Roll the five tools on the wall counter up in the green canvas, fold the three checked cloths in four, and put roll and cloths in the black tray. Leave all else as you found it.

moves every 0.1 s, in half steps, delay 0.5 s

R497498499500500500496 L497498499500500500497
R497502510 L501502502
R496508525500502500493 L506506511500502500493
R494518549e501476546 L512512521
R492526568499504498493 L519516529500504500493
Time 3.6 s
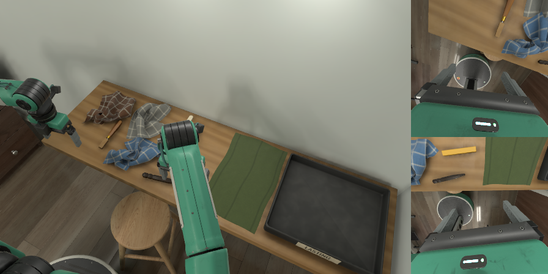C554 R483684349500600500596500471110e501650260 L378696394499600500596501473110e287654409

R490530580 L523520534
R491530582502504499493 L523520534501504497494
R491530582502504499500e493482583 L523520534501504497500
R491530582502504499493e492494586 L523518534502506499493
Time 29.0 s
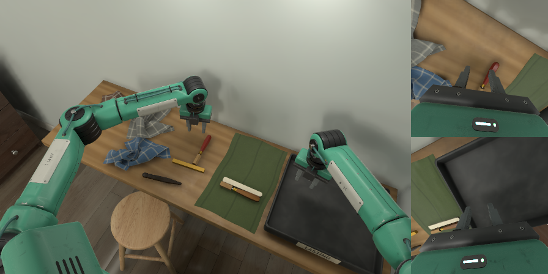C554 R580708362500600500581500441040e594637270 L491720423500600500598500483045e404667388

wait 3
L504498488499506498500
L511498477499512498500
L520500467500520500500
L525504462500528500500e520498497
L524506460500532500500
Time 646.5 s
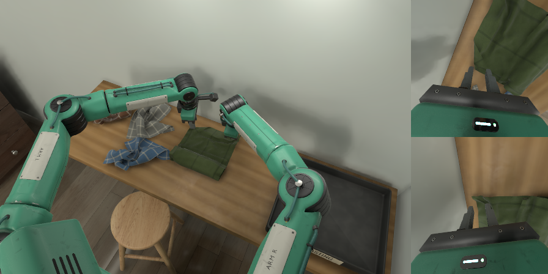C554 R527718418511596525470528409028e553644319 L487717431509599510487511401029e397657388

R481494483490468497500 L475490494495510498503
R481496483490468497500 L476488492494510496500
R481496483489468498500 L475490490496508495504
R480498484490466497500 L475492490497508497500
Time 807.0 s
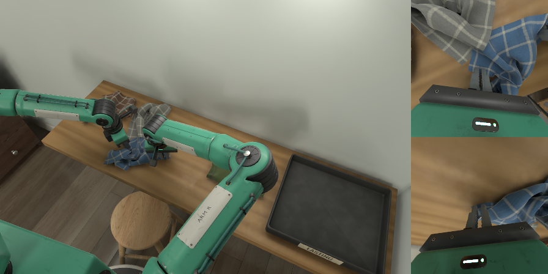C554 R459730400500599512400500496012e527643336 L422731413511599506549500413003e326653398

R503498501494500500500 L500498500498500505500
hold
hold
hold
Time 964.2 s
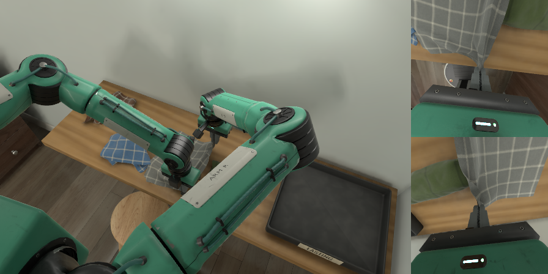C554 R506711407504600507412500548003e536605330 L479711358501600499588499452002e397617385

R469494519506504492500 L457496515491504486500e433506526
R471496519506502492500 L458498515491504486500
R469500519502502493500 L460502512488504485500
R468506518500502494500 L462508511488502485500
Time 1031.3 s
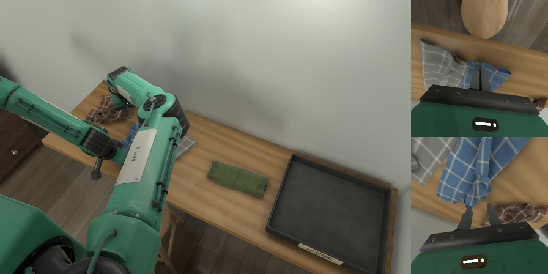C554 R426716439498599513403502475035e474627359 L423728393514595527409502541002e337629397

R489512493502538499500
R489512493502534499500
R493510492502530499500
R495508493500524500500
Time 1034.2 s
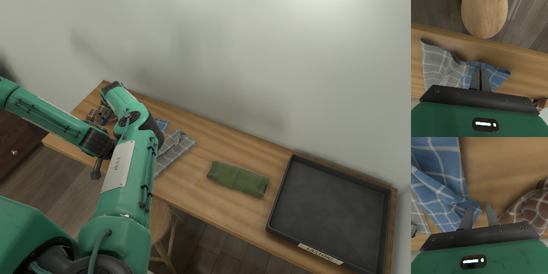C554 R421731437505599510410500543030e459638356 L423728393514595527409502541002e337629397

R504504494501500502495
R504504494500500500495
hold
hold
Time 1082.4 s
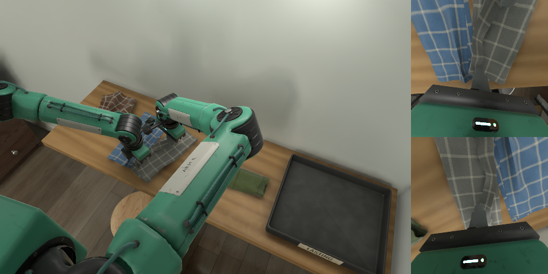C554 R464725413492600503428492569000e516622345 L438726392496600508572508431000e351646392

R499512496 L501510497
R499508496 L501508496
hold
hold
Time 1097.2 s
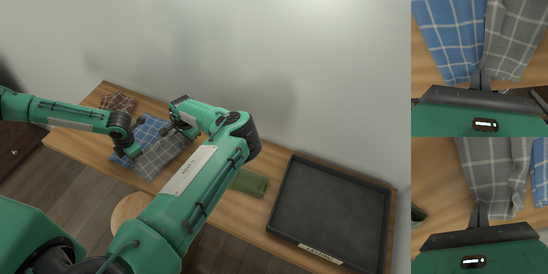C554 R481731417504600504428500569002e515626345 L430730394500600499573499432002e341648391

L502492495
L506484492
L511474488
L514470485
L517472481
L518478479
L520484478e520492503
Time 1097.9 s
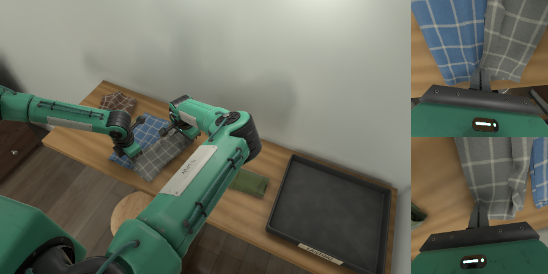C554 R481731417504600504428500569002e515626345 L431729394500600499573499432002e341647392

L521488476
L524490472
L524492471
L523494469
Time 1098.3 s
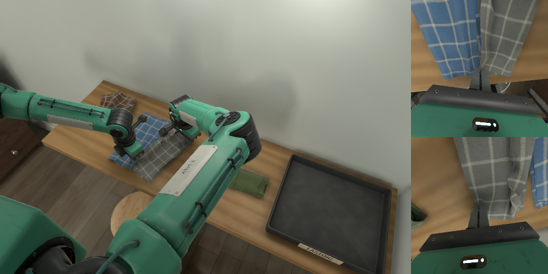C554 R481731417504600504428500569002e515626345 L434724391500600500573500432002e343646392

L523494469
L522498471
L520504474
L519516476
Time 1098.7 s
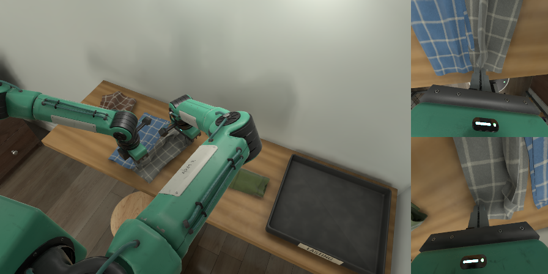C554 R481731417504600504428500569002e515626345 L439722385500600500573500432002e349645392

L517524481
L507526489
L494524500
L486520509
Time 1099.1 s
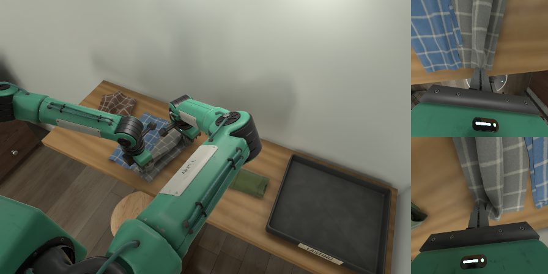C554 R481731417504600504428500569002e515626345 L443722380500600500573500432002e352646392

L482514515
L482510515
L483506512
L489502506
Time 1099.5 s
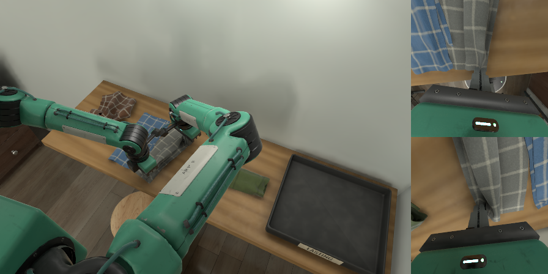C554 R481731417504600504428500569002e515626345 L446726377500600500573500432002e356650390

L496500501
Le503494503
hold
hold
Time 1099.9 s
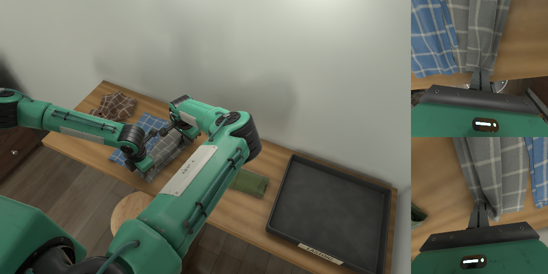C554 R481731417504600504428500569002e515626345 L443730380500600499573499432002e353651390

hold
L503488497
R501500496 L507476495
L512464492
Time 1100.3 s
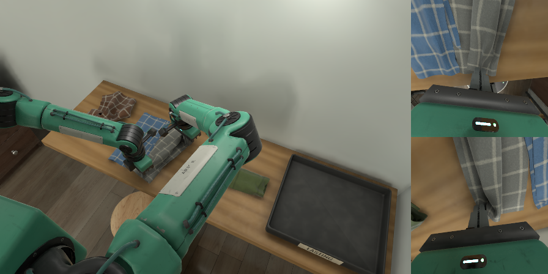C554 R481731417504600504428500569002e515626345 L442730381500600500573500432002e352650390

R501498497 L515458488
L519454487
R499496496 L521458486
L523466486
R499494496e496496501 L522472484
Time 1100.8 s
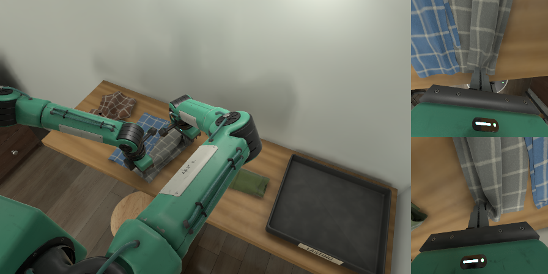C554 R481731417504600503428500569002e516626345 L443727380500600500573500432002e353649391

Re493496505 L524478483
R499494496 L526482483
R500494494 L529486479
R502494493 L534488475
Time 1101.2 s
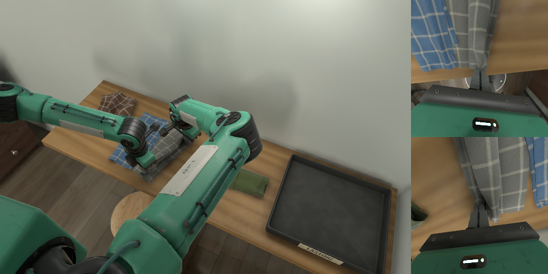C554 R481731417504600503428500569002e516625345 L446719378500600500573500432002e356646392

R502494493 L536492475e540496492
R502494493 L535494473
R502494493 L535494473
R502496493 L531498474
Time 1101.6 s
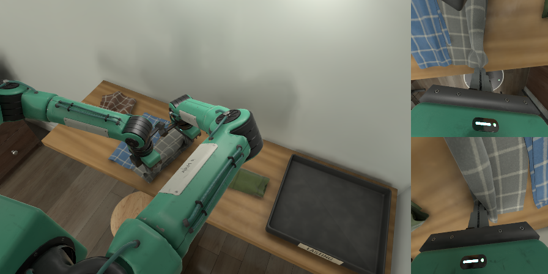C554 R481730416504600503428500569002e516624345 L453714375500600499573500432002e363645391

R502498495 L529504475
R502498495 L528510477
R502498495 L528518477
R502498495 L527524480
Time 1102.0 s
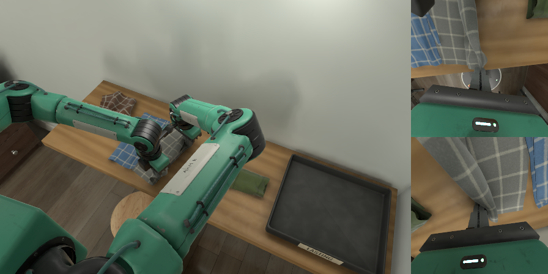C554 R482730415504600503428500569002e517623344 L460713370500600500573500432002e371644389

L523526481
R499498496 L519524483
R499498496 L514520486
L507514491
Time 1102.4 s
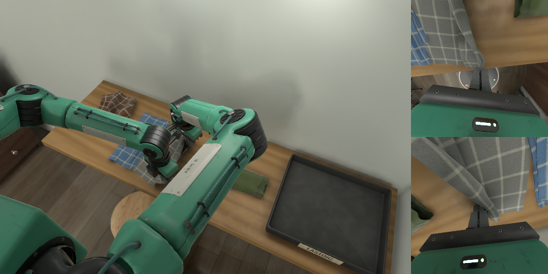C554 R482729414504600503428500569002e518623344 L466714365500600499573500432002e376646387

L502506495
hold
hold
L497498499
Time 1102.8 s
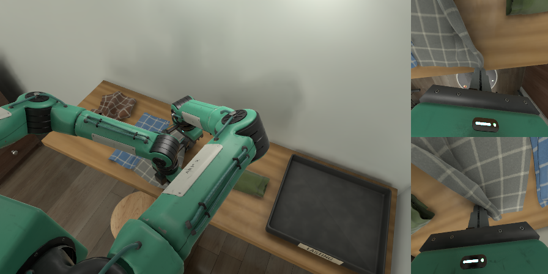C554 R483729414504600503428500569002e519622343 L472720361500600500573500432002e383650382

hold
hold
hold
hold
hold
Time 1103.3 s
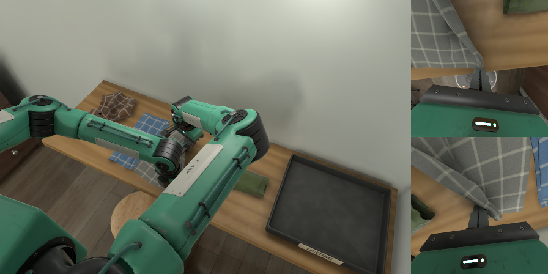C554 R483729414504600503428500569002e519622343 L473722361500600500573500432002e384650382

L491490503
R496496499 L484482508
L476476515e477482519
L469474519
R498498501 L465474521
L463478521
L463484521
R497498499 L465492521
R498498501 L463498521
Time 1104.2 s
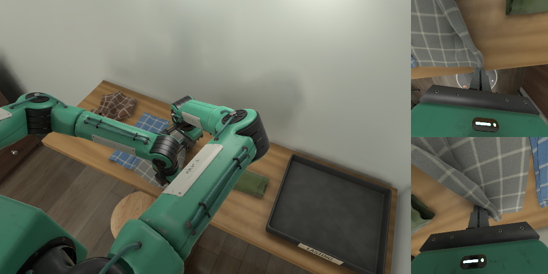C554 R483729414504600503428500569002e518622343 L471719362500600500573500432002e381648384

L464502523
R500498500 L462508524
R500500500 L462514524
L463518521e467500507
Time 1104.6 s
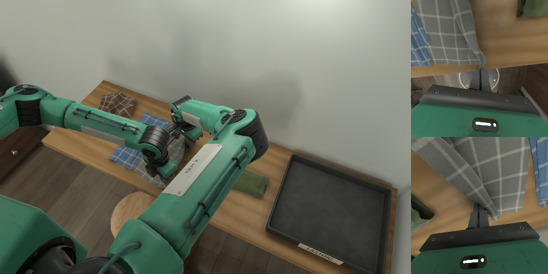C554 R483729414504600503428500569002e518623344 L463715367500600500573499432002e373646388

L465520521
R497498499 L469520519
R499500498 L472522518
L474526516
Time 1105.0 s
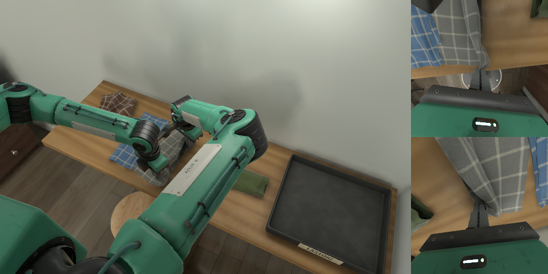C554 R483730414504600503428500569002e518623344 L455716373500600499573499432002e364646390

R499500498 L475530513
L479530512
L481530511
L487522507
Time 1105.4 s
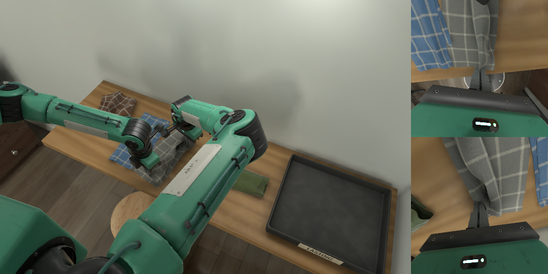C554 R483730415504600503428500569002e518623344 L449720377500600499573499432002e358646391

L491516503
hold
R499500498 L497502499
hold
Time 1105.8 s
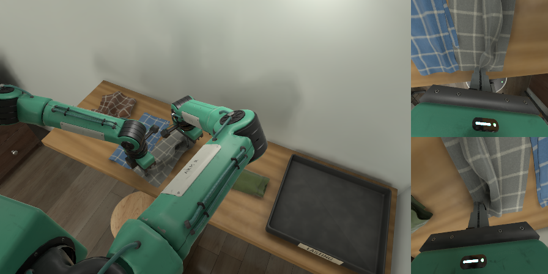C554 R483730415504600503428500569002e518623344 L444726381500600499573500432002e354649391

hold
hold
L497498499500500500510
L497498499500500500506
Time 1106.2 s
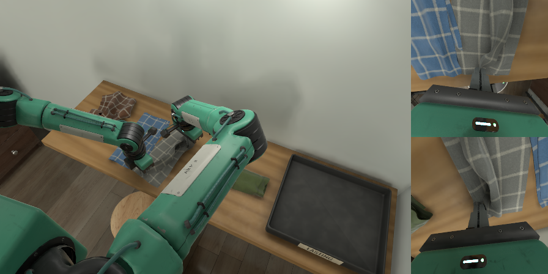C554 R483730415504600503428500569002e518623344 L442730382500600499573500432002e352650390

hold
hold
L499498498500500500507
L497496499
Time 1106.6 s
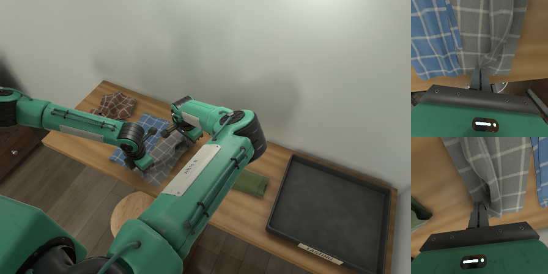C554 R483731415504600503428500569002e518624344 L442730382500600499573500432002e352650390

hold
hold
hold
hold
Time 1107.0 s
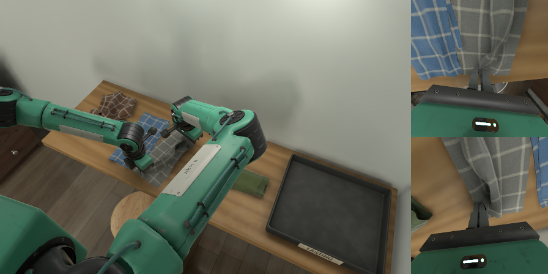C554 R483731415504600503428500569002e518624344 L442730382500600499573500432007e352650390

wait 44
L500498500500500500506
L498498501
L497498499
hold
hold
hold
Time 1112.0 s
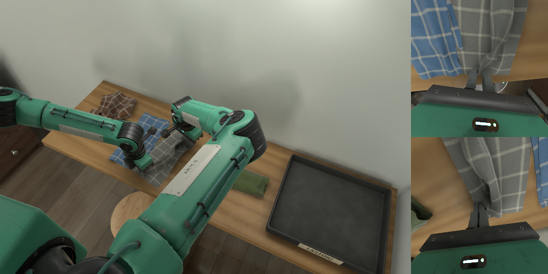C554 R483731415504600503428500569002e518624344 L442730382500600499573500432017e352650390

L497482499500500500504
L496466501500500500511
L496458501e495476510
L499462496e499478509
L508474493e508488504
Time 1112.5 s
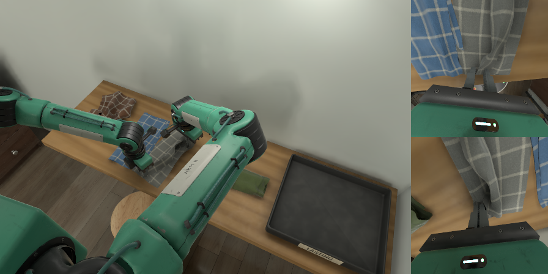C554 R483731415504600503428500569002e518624344 L442730382500600499573500432020e352650390

L517492483500500500505e521500499
L533500474
L546500467
R499496498 L551498463
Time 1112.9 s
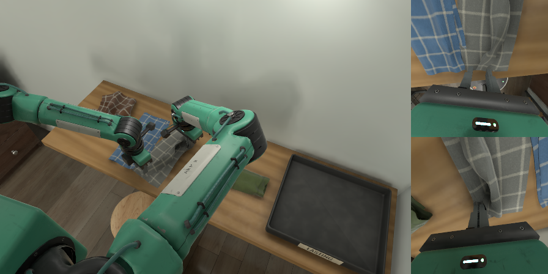C554 R483730415504600503428500569002e518624344 L441722383500600499573499432031e351646392

L550500461
L542500468
L530498477500500500503
L515498488
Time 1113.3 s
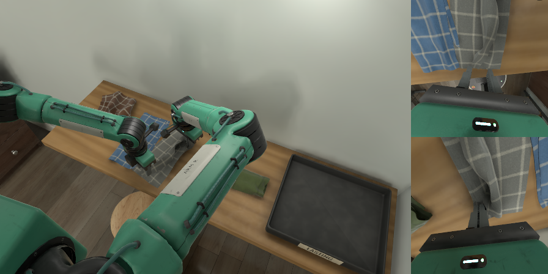C554 R483731415504600503428501569002e518624344 L446721379500600499573499432036e355646392

L504498494
hold
hold
hold
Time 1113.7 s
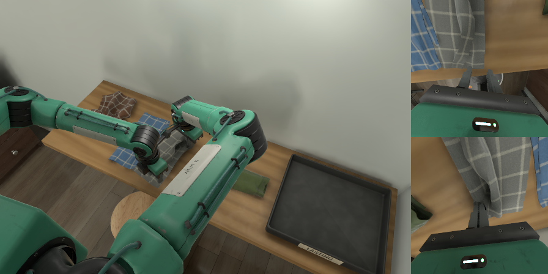C554 R483730415504600503428500569002e518624344 L457722372500600499573500432038e367649389

hold
L498504501502498499500
L498512501502496499500
L496520501500492500500
L496524501501490502497
L497526503503488501500e506510494
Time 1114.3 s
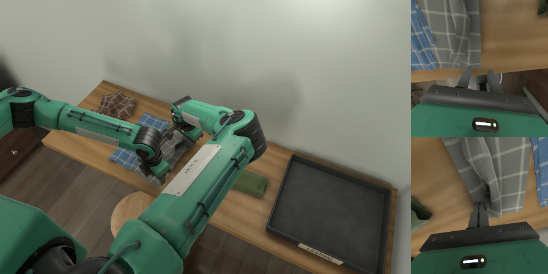C554 R483730415504600503428500569002e518624344 L458722371500600499573500432039e368649388

L499526503503488501500e508508493
L499524503503490501500
L499520503500490500500
L498516501500492500500
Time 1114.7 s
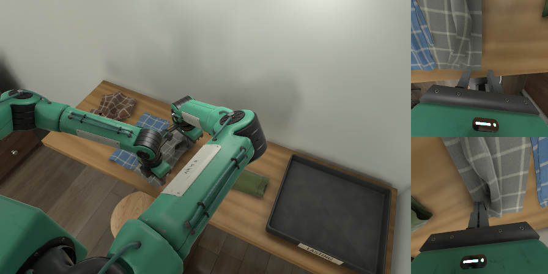C554 R483730415504600503428500569002e518624344 L457726372499600500577500436036e368651387

L498510501
L497504499500498500500
hold
hold
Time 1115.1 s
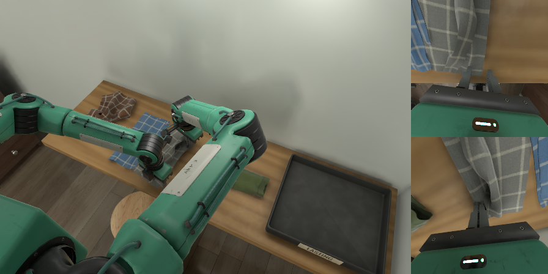C554 R483730415504600503428500569002e518624344 L457731373499600501582502442036e369653386

L497502499500500500494
hold
hold
hold
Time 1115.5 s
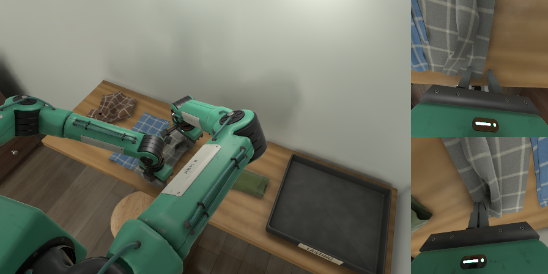C554 R483730415504600503428500569002e517624344 L457732373498600501583502444036e369654385

L497500499500500500494
hold
L497502499
hold
L497500499499500498493
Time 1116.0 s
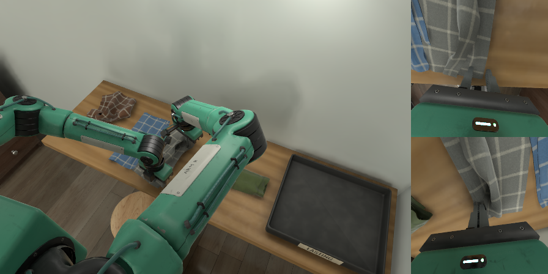C554 R483730415504600503428500569002e517624344 L457732373498600501583502444030e369654385

hold
L496502499
hold
L496502499502500499493
hold
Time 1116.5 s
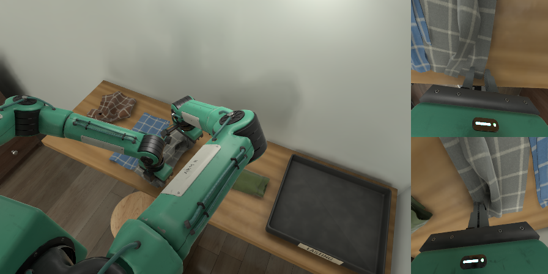C554 R483730415504600503428500569002e517624344 L457732373498600501583502444024e369654385

hold
hold
L496502499500500500494
L496502501500500500494
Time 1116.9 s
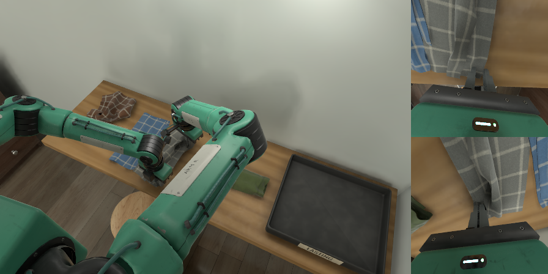C554 R483730415504600503428500569002e517624344 L457732373499600501583502444013e368654385

L496502501500500500495
L496502499501500502495
hold
L497502499500500500500
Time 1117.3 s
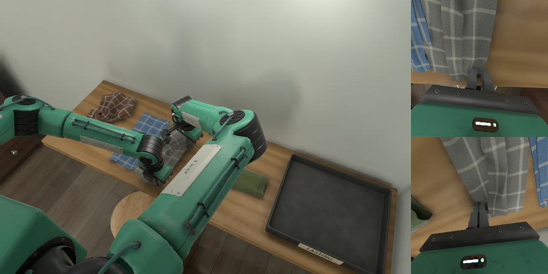C554 R483730415504600503428500569002e517624344 L457732373499600501583502444009e368654385

hold
hold
hold
hold
